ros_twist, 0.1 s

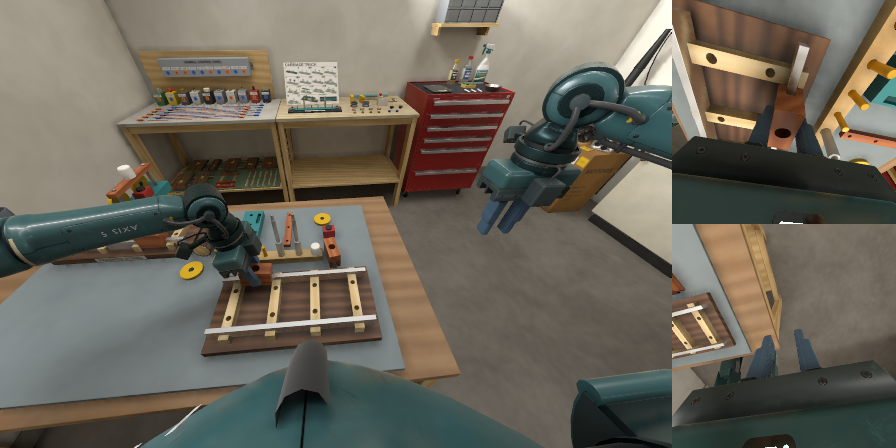R 377 -323 237, 0 0 -100, -2 -100 0, 30. L 436 146 72, 0 -18 -98, 100 -1 0, 30. Base. Camera 111 -9 512, 74 -7 -67, -10 -100 0

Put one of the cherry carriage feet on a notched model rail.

right_twist: {linear: {x: 0.000, y: 0.000, z: 0.000}, angular: {x: 0.00, y: 0.00, z: 0.00}}
right_gripper: {position: 0.030}
left_twist: {linear: {x: 0.000, y: -0.001, z: 0.029}, angular: {x: 0.00, y: 0.00, z: 0.00}}
left_gripper: {position: 0.020}
cmd_vel: {linear: {x: 0.000, y: 0.000}, angular: {z: 0.00}}
